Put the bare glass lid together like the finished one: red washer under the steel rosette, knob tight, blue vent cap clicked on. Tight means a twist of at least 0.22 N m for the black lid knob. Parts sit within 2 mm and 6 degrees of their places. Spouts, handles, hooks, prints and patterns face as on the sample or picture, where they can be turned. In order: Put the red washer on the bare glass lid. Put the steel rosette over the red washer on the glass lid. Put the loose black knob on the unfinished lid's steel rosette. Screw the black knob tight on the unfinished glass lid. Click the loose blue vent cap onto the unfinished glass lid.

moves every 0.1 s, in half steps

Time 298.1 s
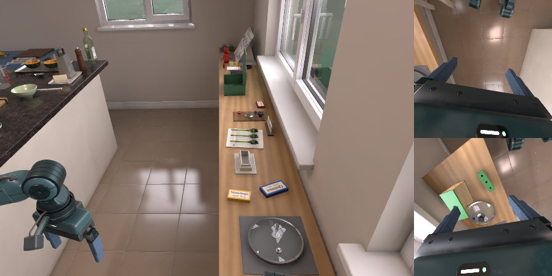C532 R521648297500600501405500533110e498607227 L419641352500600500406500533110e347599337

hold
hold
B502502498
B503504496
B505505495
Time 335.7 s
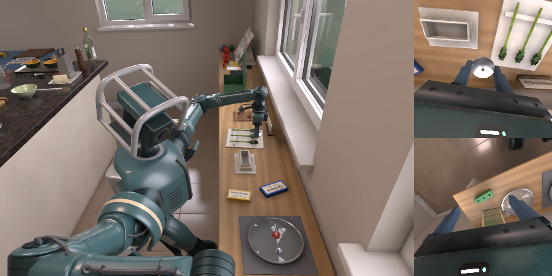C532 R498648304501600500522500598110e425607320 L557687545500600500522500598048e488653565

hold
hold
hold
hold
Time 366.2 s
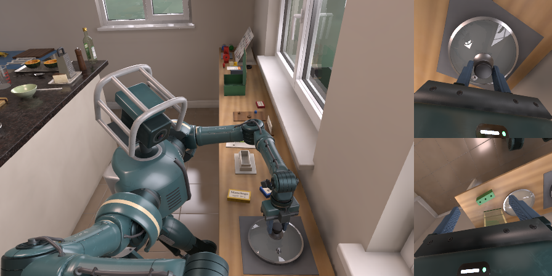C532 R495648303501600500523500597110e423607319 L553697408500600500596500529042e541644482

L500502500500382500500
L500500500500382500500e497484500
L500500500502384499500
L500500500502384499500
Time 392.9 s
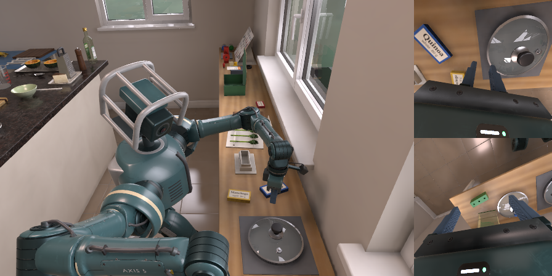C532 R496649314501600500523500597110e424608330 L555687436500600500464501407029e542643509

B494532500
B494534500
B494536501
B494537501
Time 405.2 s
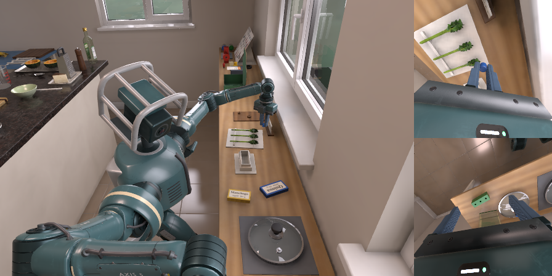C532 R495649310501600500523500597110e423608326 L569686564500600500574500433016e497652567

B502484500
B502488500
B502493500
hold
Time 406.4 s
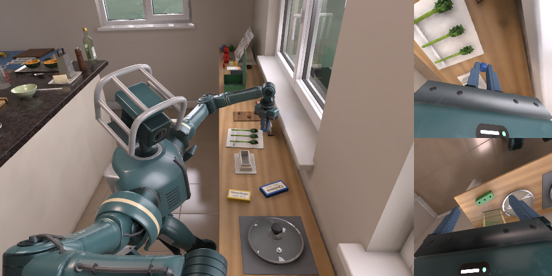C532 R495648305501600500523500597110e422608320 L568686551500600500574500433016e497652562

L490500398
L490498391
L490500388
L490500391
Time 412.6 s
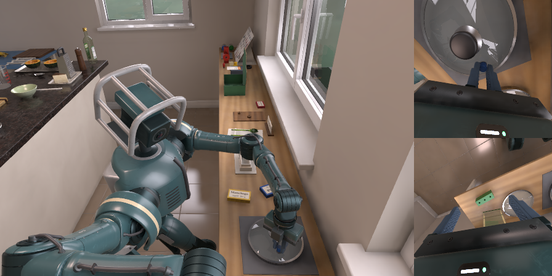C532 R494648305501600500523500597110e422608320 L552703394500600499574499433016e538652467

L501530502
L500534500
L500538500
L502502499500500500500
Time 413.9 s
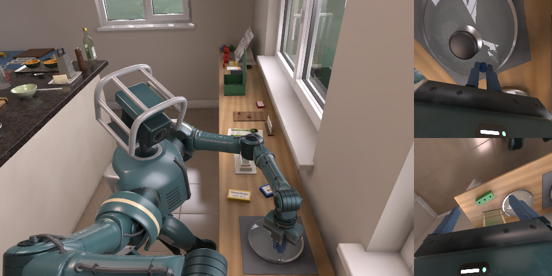C532 R495648305501600500523500597110e422608320 L552703394500600499574500433016e538652468

hold
hold
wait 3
L500502500
L500504500
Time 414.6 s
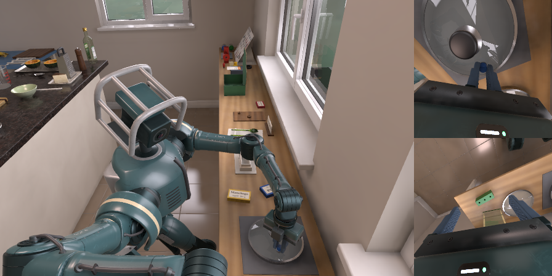C532 R495648305501600500523500597110e422608320 L552703394500600499574500433016e538652468

L500506500
L501504502502500499510
hold
hold
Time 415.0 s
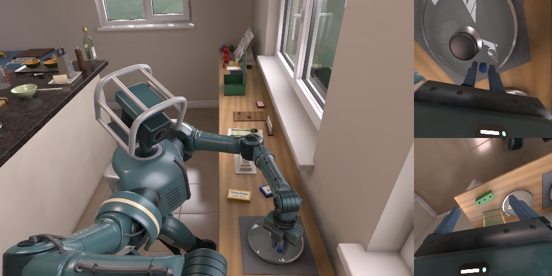C532 R495648305501600500523500597110e422608320 L553703394501600500574500433026e538652467

L498500501
L498498501
L500486500
L500468500
L499446498
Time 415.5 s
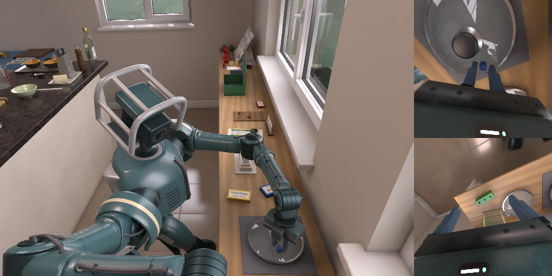C532 R495648305501600500523500597110e422608320 L552701394500600500574500433026e538651467

L499428498500500500534
L494414505e494450502
L487408516
L474416528
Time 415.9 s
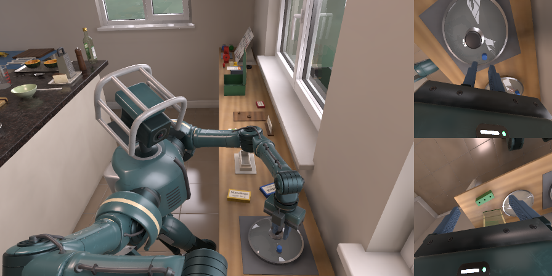C532 R495648305501600500523500597110e422607320 L551683395501600500574500433026e537641468

L466432537
L467454536
L475472530e502478532
L485488517e499480518
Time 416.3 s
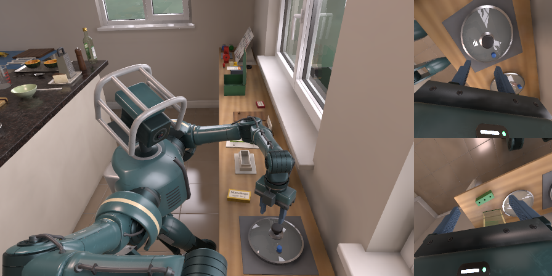C532 R495648305501600500523500597110e422607320 L545673402501600500574499433058e538636475

hold
L500500500
hold
R500500500
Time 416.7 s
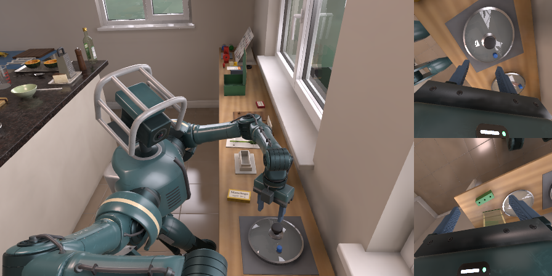C532 R495648305501600500523500597110e422608320 L544672403501600500574500433060e537635476

hold
hold
hold
hold
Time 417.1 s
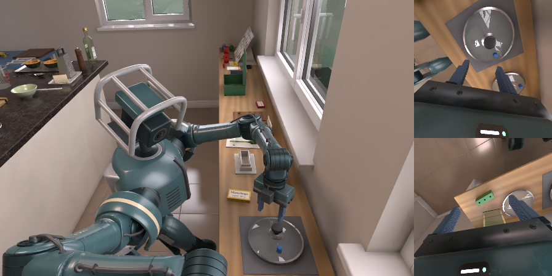C532 R495648305501600500523500597110e422608320 L544672403501600500574500433060e537635476

hold
hold
hold
hold
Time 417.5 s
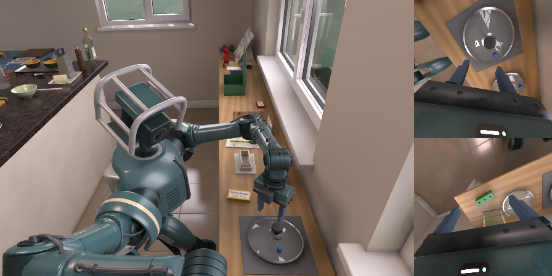C532 R495648305501600500523500597110e422608320 L544672403501600500574500433060e537635476

done
